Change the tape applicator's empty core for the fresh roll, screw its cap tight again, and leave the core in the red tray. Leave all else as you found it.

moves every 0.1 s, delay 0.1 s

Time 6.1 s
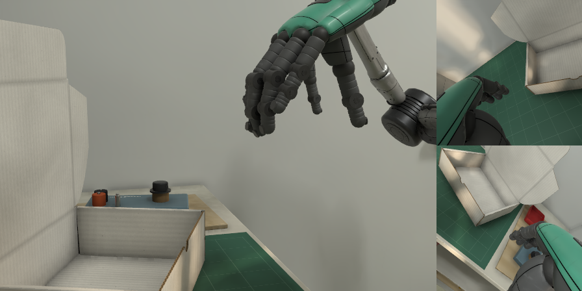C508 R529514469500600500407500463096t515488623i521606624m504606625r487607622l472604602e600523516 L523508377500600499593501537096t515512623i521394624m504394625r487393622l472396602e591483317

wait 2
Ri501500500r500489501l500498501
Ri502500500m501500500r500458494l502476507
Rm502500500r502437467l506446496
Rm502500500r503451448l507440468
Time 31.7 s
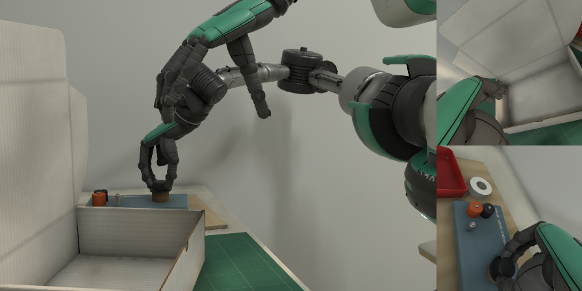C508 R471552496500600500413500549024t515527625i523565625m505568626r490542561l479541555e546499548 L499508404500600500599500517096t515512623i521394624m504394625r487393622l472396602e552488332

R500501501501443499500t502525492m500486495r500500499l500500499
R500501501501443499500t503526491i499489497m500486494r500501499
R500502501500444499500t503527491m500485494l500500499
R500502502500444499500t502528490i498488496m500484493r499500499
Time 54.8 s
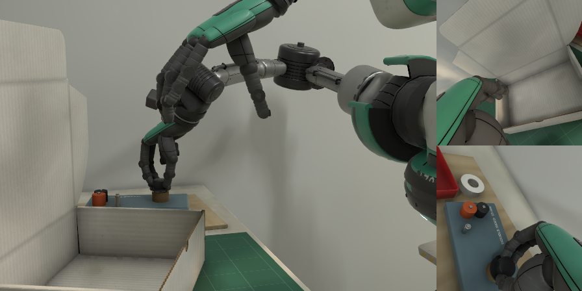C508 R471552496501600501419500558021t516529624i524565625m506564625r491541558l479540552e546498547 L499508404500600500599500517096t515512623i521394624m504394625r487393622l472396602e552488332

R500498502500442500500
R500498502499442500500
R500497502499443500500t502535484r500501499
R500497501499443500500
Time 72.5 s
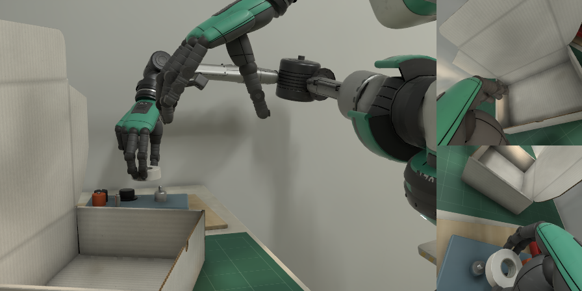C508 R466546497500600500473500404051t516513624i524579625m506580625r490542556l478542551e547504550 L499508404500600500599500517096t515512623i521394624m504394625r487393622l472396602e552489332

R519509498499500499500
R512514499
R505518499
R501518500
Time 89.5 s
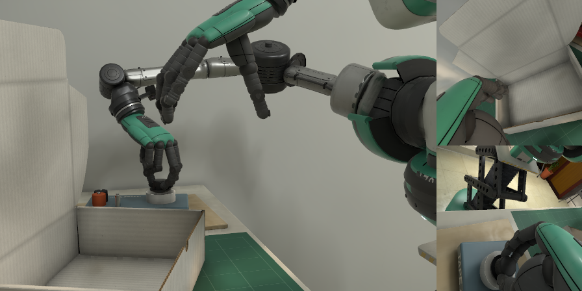C508 R470552497501600501572500431021t514530624i524566624m506566624r490540559l479539554e528497531 L499508404500600500599500517096t515512623i521394624m504394625r487393622l472396602e552489332

R501501501500558501500r500501498l500501498
R501501501500558501500
R500501501500558500500
R500501501500558500500r499501499l500501499
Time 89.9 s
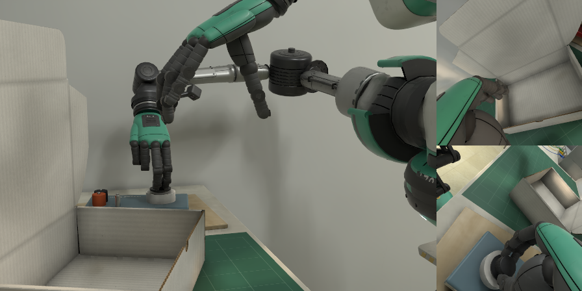C508 R471552497501600500502500400021t514530624i524566624m506566624r491541557l479540552e544501547 L499508404500600500599500517096t515512623i521394624m504394625r487393622l472396602e552489332

R500501501500558500500
R500502501500557501500
R500502501500557501500r500502499
R499502501500557500500
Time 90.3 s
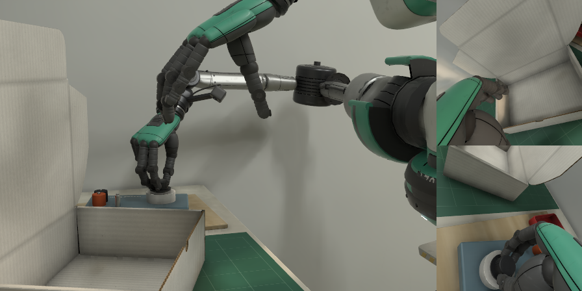C508 R471552497501600499438500421021t515530624i524566624m506566624r490542556l478541551e556507554 L499508404500600500599500517096t515512623i521394624m504394625r487393622l472396602e552489332

R499502500500557500500
R499502500501557500500
R498502500501557500500
R498501500500557499500
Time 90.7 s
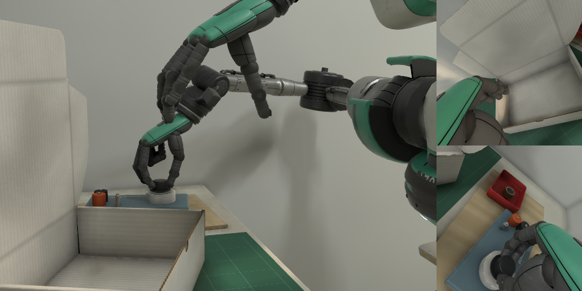C508 R471552496500600498400500497021t515530624i524566624m506565624r490543556l478541551e558509556 L499508404500600500599500517096t515512623i521394624m504394625r487393622l472396602e552489332

R498502500500558499500
R499502500501558500500
R499502500501558500500t506533485
R499502501500557499500
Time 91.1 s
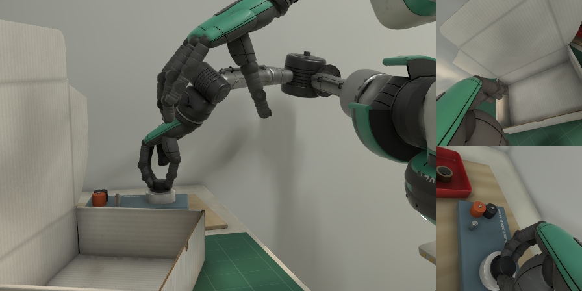C508 R471552496499600498421500561021t514530624i524565624m506565624r490543556l478541551e548501550 L499508404500600500598500517096t515512623i521394624m504394625r487393622l472396602e552489332

R499502501500557499500
R499503501500558498500
R499503500500558498500
R500503501500557498500
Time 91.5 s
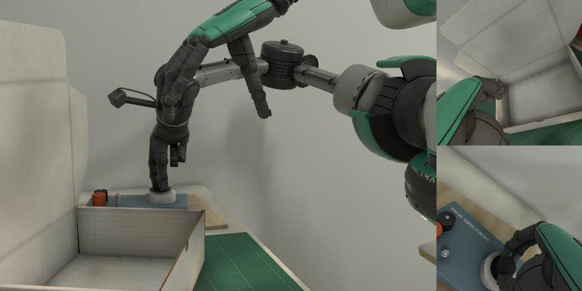C508 R471552496498600499487501599021t514529624i524565624m506565624r490543556l478541551e533495536 L499508404500600500598500517096t515512623i521394624m504394625r487393622l472396602e552489332

R500503501500555499500
R500502501500547499500
R501502501500536499500
R501502501499521499500
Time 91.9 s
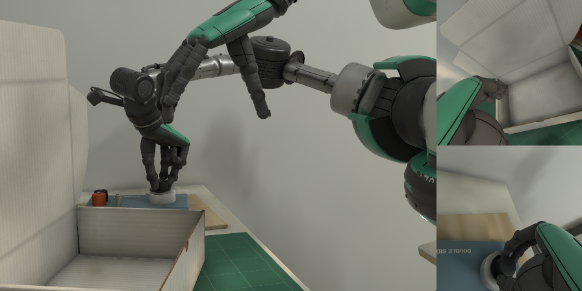C508 R471552496498600501557500582021t515529624i524565624m506565624r490543556l478541551e524493522 L499508404500600500598500517096t515512623i521394624m504394625r487393622l472396602e552489332

hold
hold
R501502501500500499500
hold
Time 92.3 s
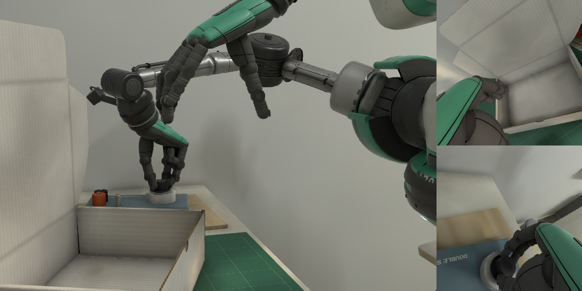C508 R471552496498600501563500577021t515529624i524565624m506565624r490543556l478541551e523492521 L499508404500600500599500517096t515512623i521394624m504394625r487393622l472396602e552489332

hold
hold
R501498501499497499500t503517495i498492498m500493498
R501497502498492498500t500501500i500500501m500499500e503492500
R501496502498480498500t500499500i500501500m500501500
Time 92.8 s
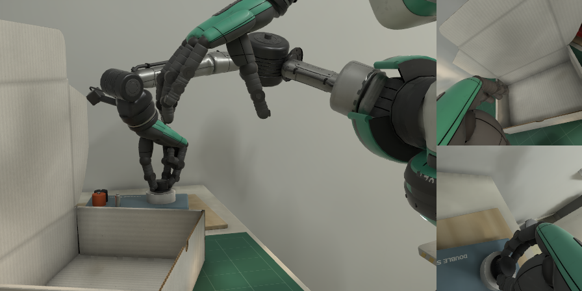C508 R471552496499600501563500578021t515529624i524565624m506565624r490543556l478541551e523492521 L499508404500600500598500517096t515512623i521394624m504394625r487393622l472396602e552489332

R501497501499466499500t500499500i500502500m500502500
R501498500500454500500t500500499i500502499m500502499e516491518
R501499500500447500500t499500499i500503500m500503500
R501498500500444500500t499498499m500503500
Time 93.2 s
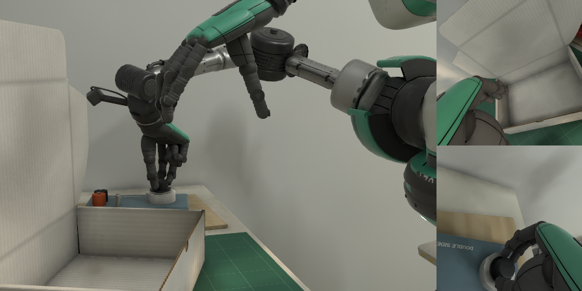C508 R471551497500600499527501596027t515525624i524567624m506567624r490543556l478541551e527489525 L499508404500600500599500517096t515512623i521394624m504394625r487393622l472396602e552489332

R501499500500443500500i500501500m500501500e529505535
R501499500500443500500e532516539
R501500500500444500500t500498500m500500501r500499502l500499502e534532542
R501500501500444501500t501498501i500502501m500501501r500498506l501498505
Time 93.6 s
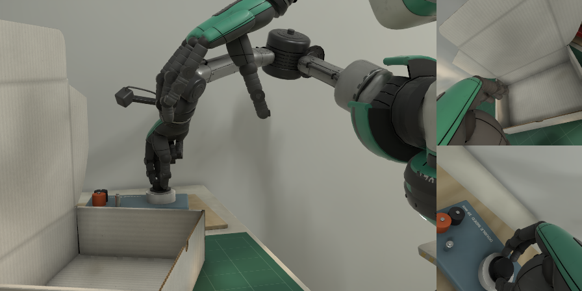C508 R471551496501600499443501582031t514523623i524569624m506569624r490543556l478541551e541494543 L499508404500600500599500517096t515512623i521394624m504394625r487393622l472396602e552489332

R500500502500444501500m500502501r500499504l500499504
R500499502500443500500r500497504
R501499502500444500500i500501500r500498504l500500502
R501500501499445500500
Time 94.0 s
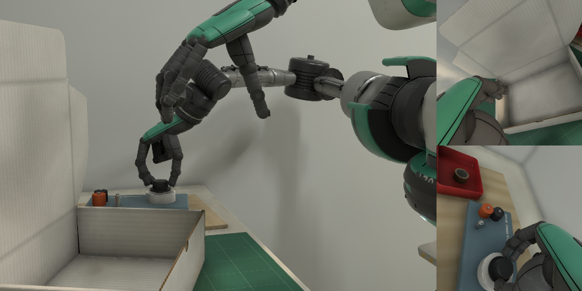C508 R471551496501600500404501528035t515521624i524571625m506571625r490541561l478540555e553505553 L499508404500600500599500517096t515512623i521394624m504394625r487393622l472396602e552489332

R500500501499446500500
R499501501499446500500r500501502l500500502
R499501501499446500500
R499500501499445500500
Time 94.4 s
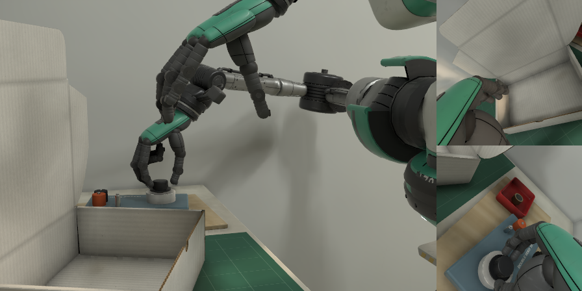C508 R471551497501600501411501455035t515521624i524572625m506571625r490540565l478540557e560512557 L499508404500600500598500517096t515512623i521394624m504394625r487393622l472396602e552489332

R500500500499444499500l501500501
R500500499499443499500
R500500499499442500500e460483477
R499500499499442500500
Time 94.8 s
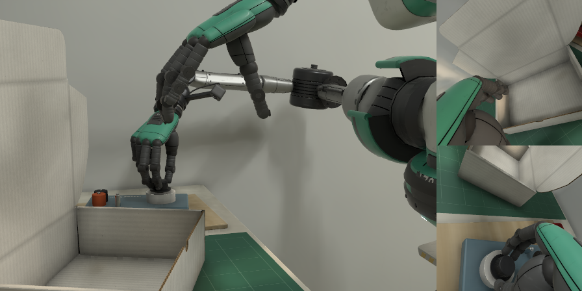C508 R471551497501600500466501406035t515521624i524572625m506571625r490540566l479540559e552508553 L499508404500600500599500517096t515512623i521394624m504394625r487393622l472396602e552489332

R500500499499443500500
R500501499500443500500l500499501e455490463
R500501499500443500500
R500501499500443500500e465492460
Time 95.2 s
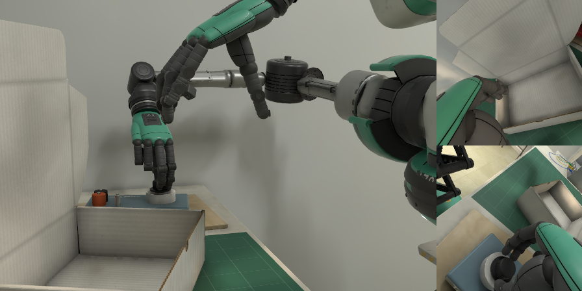C508 R471551497500600499543499410035t515521624i524572625m506571625r490540566l479539559e535503541 L499508404500600500599500517096t515512623i521394624m504394625r487393622l472396602e552489332

R501501499501443500500
R500500500501443501500e476486463
R500501500501444500500e484475465
R500499501501452500500e492471469
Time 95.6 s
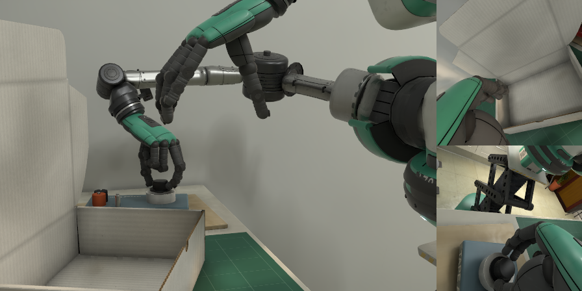C508 R471552496500600498594499466035t515521624i524572625m506571625r490540566l479539560e524500526 L499508404500600500598500517096t515512623i521394624m504394625r487393622l472396602e552489332

R501499501501461500500e497476479
R500501501501476500500
R499498500501489501500
hold
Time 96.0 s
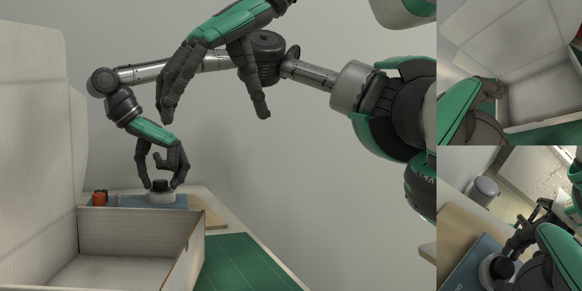C508 R471551496501600499598499520035t515521624i524572625m506571625r490540566l479539560e522491517 L499508404500600500599500517096t515512623i521394624m504394625r487393622l472396602e552488332

hold
R500499500500500500500
Rt500504500i500497500m500496500
R500499501500503500500t500509500i500491500m500491500
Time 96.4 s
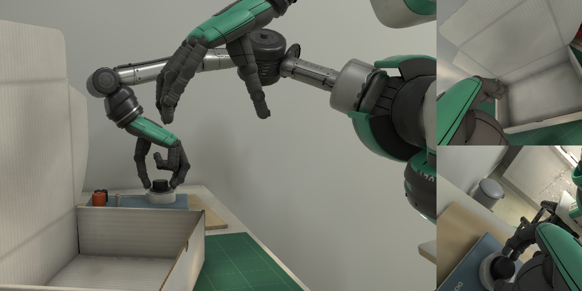C508 R471552497500600500598500522035t515521624i524572625m506571625r490540566l479539560e522491517 L499508404500600500599500517096t515512623i521394624m504394625r487393622l472396602e552488332

R499499501500505500500t500502500i500499500m500499500
R499500501500506500500t501512497i499495499m500496498r500500499l500501498
R500500501500510500500t503525492i498490497m500490496r500500497l501500497
R500501501500520500500t504535485i498483494m499484493l501500497
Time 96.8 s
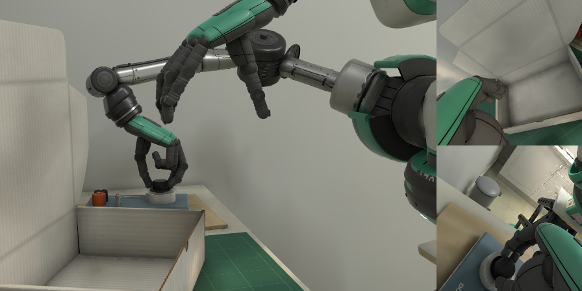C508 R470551497500600499599500517025t515527624i524567625m506567625r490540566l479539559e521492517 L499508404500600500598500517096t515512623i521394624m504394625r487393622l472396602e552488332

R501501501500532500500r500500497l501500497
R501501501500544500500t505534485i498483494m499483492r500500497
R501501501500553500500m500483493r500500497l500500498
R501501501500557500500i497484495r500500497l500500498
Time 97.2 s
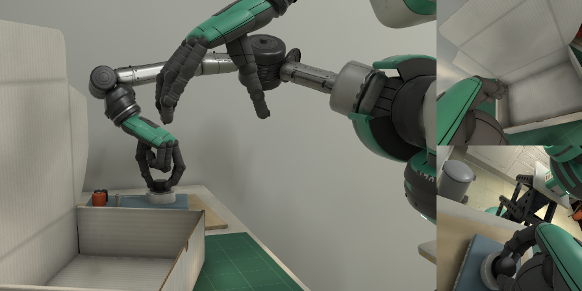C508 R470552497500600500597500477021t515529623i525565624m505565624r490540562l479539556e523494521 L499508404500600500599500517096t515512623i521394624m504394625r487393622l472396602e552488332

R501501501500557500500l500501498
R500501501500557500500r500501497l500501498
R500501501500558500500
R500501502500558500500
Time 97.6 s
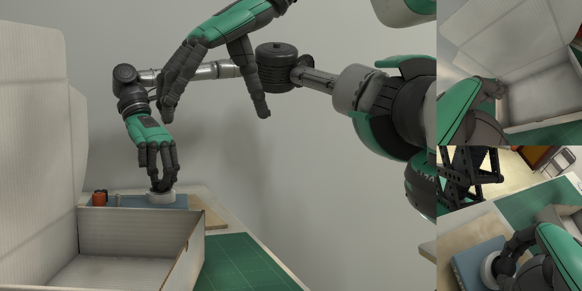C508 R470552497501600500546500411021t515530623i525565625m506566624r490540558l479540553e536498540 L499508404500600500599500517096t515512623i521394624m504394625r487393622l472396602e552488332

R500501502500558500500r499501499l500501499
R500502502501557500500
R500502502501557501500
R499502502501557501500i496483494r500502499l500501499
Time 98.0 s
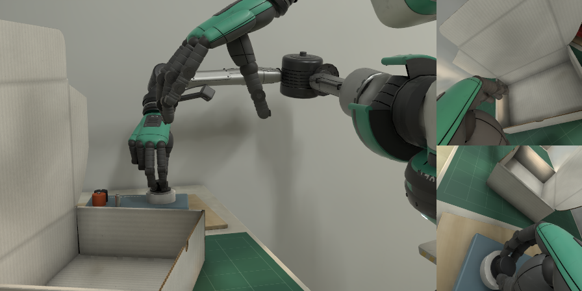C508 R471552497502600500470500405021t515530623i525565625m506566624r490541557l478541552e553504553 L499508404500600500598500517096t515512623i521394624m504394625r487393622l472396602e552488332

R499502502501558501500
R499502502501558500500
R499502501501557500500
R499502501501557500500
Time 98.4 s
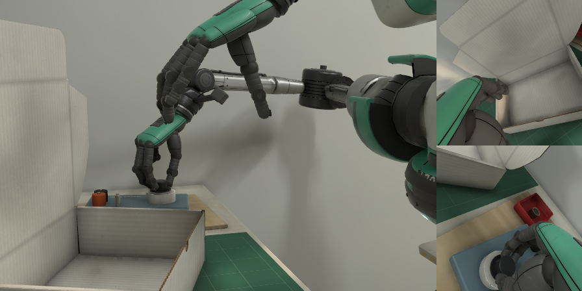C508 R471552496502600499411501454021t517529624i524565625m506565624r490543556l478542551e560510556 L499508404500600500598500517096t515512623i521394624m504394625r487393622l472396602e552488332

R499502501501557500500
R499502501500558500500
R499502501500558500500t501534485
R499502501501557500500
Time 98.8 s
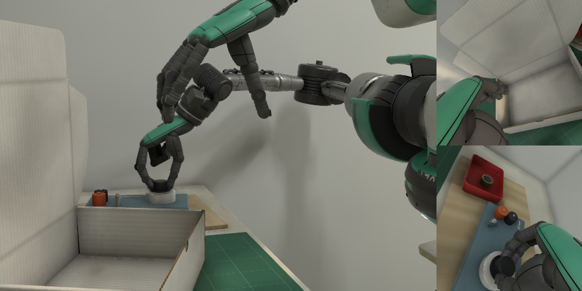C508 R471552496501600498402501520021t517529624i523565625m506564624r490543556l478542551e555505554 L499508404500600500599500517096t515512623i521394624m504394625r487393622l472396602e552488332

R499502501501557499500
R499502501501557499500
R499502501500558499500
R499502501500558499500
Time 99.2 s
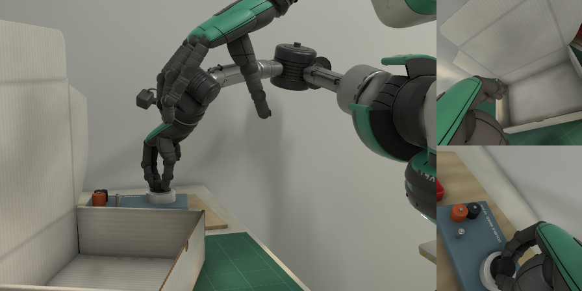C508 R471552496499600499453501588021t516528624i523565625m506564624r490543556l478542551e536495539 L499508404500600500598500517096t515512623i521394624m504394625r487393622l472396602e552488332

R499502501500557499500
R500503501501557499500
R500503501501554499500
R500502500500545499500
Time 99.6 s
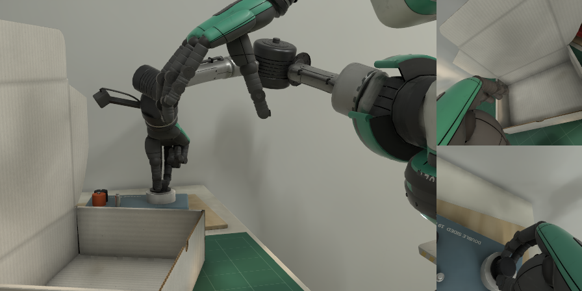C508 R471552497498600500519500598021t515528624i523564624m506564624r490543556l478542551e527495529 L499508404500600500598500517096t515512623i521394624m504394625r487393622l472396602e552488332

R500502500500533499500t502535485m499485494
R500502501499518500500
hold
hold
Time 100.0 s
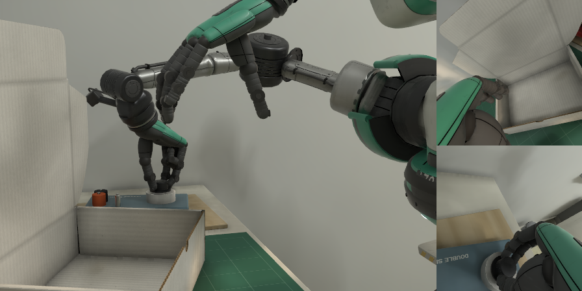C508 R470552497499600501562499578021t514529624i523564625m505565624r490543556l478542551e523492521 L499508404500600500599500517096t515512623i521394624m504394625r487393622l472396602e552488332

R501498500500497499500t503531488i499486495m501486494
R501496500499492499500t501515496i499494498m501493498e502492499
R501496500499480499500t499500500i499500500m499500500e506489503
R501496500499467500500t500499500i499501500m499501500e510490510
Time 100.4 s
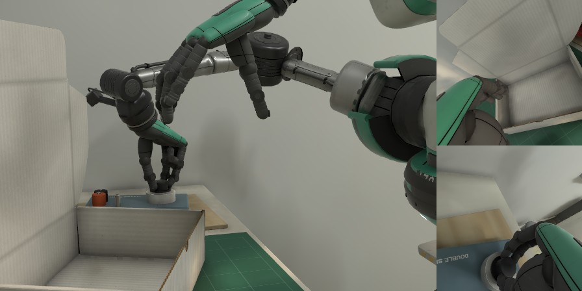C508 R470552497500600500558500582022t514528624i523565625m506565625r490543556l478542551e524490522 L499508404500600500599500517096t515512623i521394624m504394625r487393622l472396602e552488332

R501497500500454500500t500499500i500501500m499501500e515492518
R500498500500447500500t500499500i500502500m500502500
R500499500500444500500t499498500i500503500m500504500
R500500501500444501500t500495500i500506500m501505500r500498503l500498503e529505535
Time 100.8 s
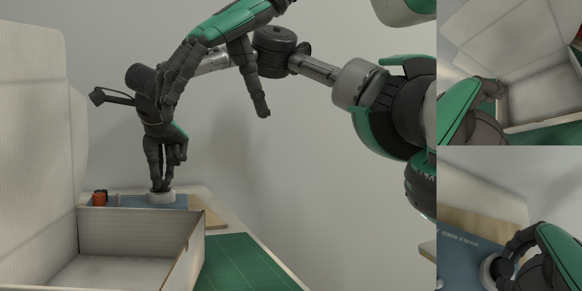C508 R470551497501600500507500600027t514525624i523567625m504567625r490543556l478542551e529488528 L499508404500600500599500517096t515512623i521394624m504394625r487393622l472396602e552488332

R501500501500443501500t501496500i501504500m501503500r500497504l500499503e533517540
R501500500500443500500t501498500i501501500m501502500r500500505l501498506e535530542
R501499501500444500500t501500500r500499503l501500504
R501499502500444500500i500500501r500500502l500500503
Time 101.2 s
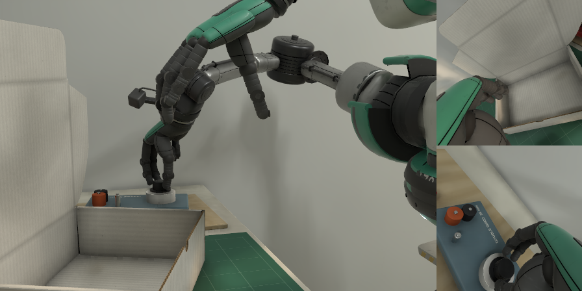C508 R470551496501600500428501569035t514521624i524572625m505572625r490541561l478540556e545498547 L499508404500600500599500517096t515512623i521394624m504394625r487393622l472396602e552489332

R501499501500444500500m501500500r500500502l500500502
R500500501500444500500r500501503
R500500501500445500500r500500502
R500500502499445500500r500500502l501500501
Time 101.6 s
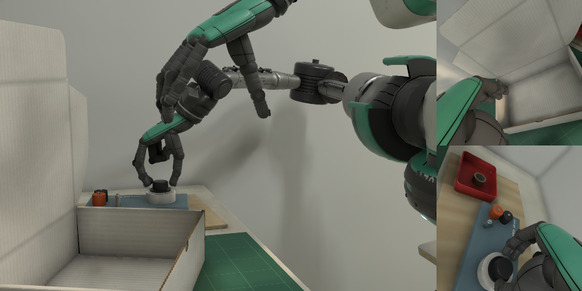C508 R471551496501600501400501499035t515522624i524572626m506572625r490541564l478540558e558509556 L499508404500600500599500517096t515512623i521394624m504394625r487393622l472396602e552489332

R500500501499446500500
R499501501499446499500r500499501l500499501
R499500501499445499500r500499501
R499500500499444499500
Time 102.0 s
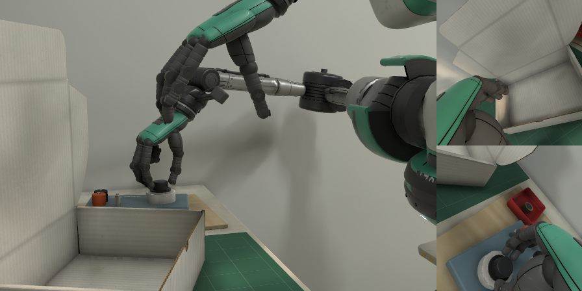C508 R471551497500600501421501439035t515522624i524572626m507572625r490541565l479540559e559511556 L499508404500600500599500517096t515512623i521394624m504394625r487393622l472396602e552489332

R500500499499443499500
R500500499499443500500l501500500e461485478
R500500499499443500500
R500500499499443500500
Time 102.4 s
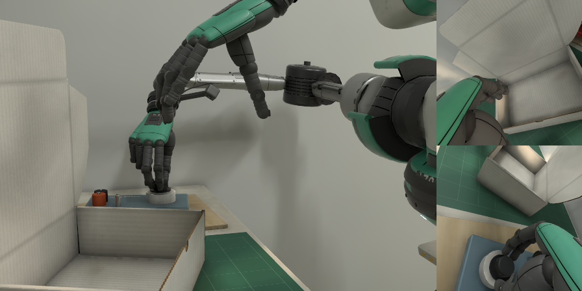C508 R471551497500600500496500400035t515522624i524572626m507572625r490540566l479539560e544505548 L499508404500600500599500517096t515512623i521394624m504394625r487393622l472396602e552488332

R500501499500443499500e457492463
R500501499500443500500
R500501499501442500500e464492459
R500502500501442500500e469493460
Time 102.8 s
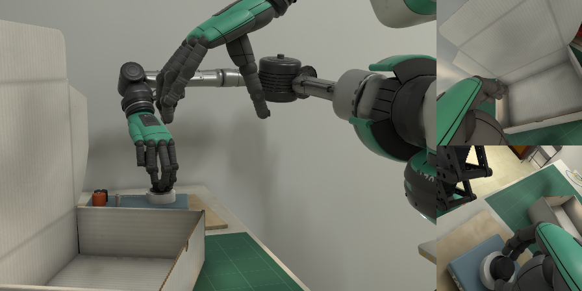C508 R470551497500600499560499420035t515522624i524572626m507572625r490540566l479539560e531503537 L499508404500600500598500517096t515512623i521394624m504394625r487393622l472396602e552488332

R500500500501443500500e476485462
R500500500501444500500e485474464 Le500500500
R501499500501451500500e492471470
R501499501501461500500e498478481
